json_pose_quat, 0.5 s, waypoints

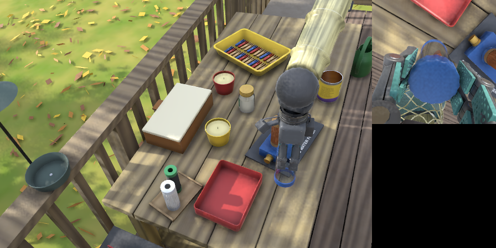R 664 -205 184, 0 -1 -100, -37 -93 1, 57. Base. Camera 908 304 889, 0 -70 -71, -98 14 -14
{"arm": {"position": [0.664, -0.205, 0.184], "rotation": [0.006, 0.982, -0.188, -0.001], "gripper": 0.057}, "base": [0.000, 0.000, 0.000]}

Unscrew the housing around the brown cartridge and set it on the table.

{"arm": {"position": [0.665, -0.197, 0.116], "rotation": [0.001, 0.982, -0.188, 0.002], "gripper": 0.047}, "base": [0.000, 0.000, 0.001]}
